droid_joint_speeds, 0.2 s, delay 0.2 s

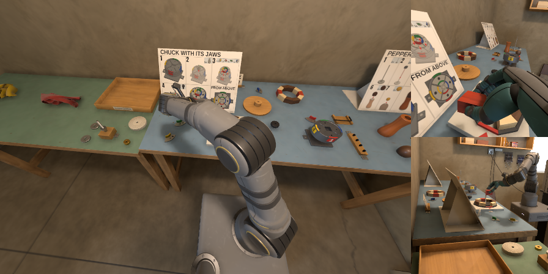R joints -47 27 -2 88 -58 81 163, 509 200 991, 66 -7 -75, 4 -99 13, 20, tips 13 22 104, 18 54 105, 4 55 105. Torso joints 467. Base. Camera 13 165 1430, 59 5 -81, 8 -100 0

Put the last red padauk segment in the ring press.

[-0.02, 0.11, -0.07, 0.20, 0.11, 0.19, 0.38, 0.94, 0.000, 0.000, 0.000, 0.000, 0.000, 0.000, 0.000, 0.000, 0.000, 0.000, 0.000, 0.002, 0.00]
